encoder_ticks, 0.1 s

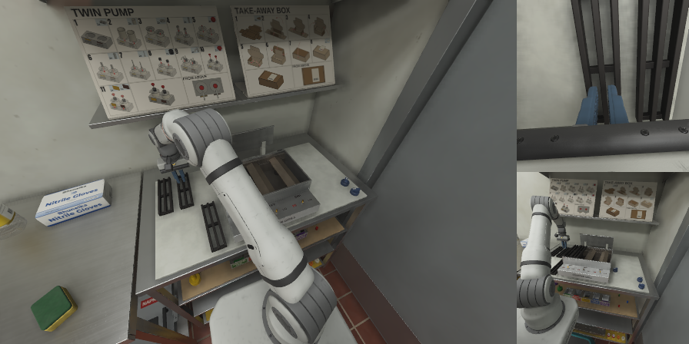R joints -23 43 77 0 61 21, 650 248 969, 0 -1 -100, -4 100 -1, 13. Torso joints 506. Base. Camera 1 121 1542, 68 -25 -68, -35 -94 0
1788,2538,2919,2044,2738,2287,13,506,0,0,2048

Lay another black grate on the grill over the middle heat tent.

1788,2544,2921,2044,2729,2286,13,505,0,0,2048
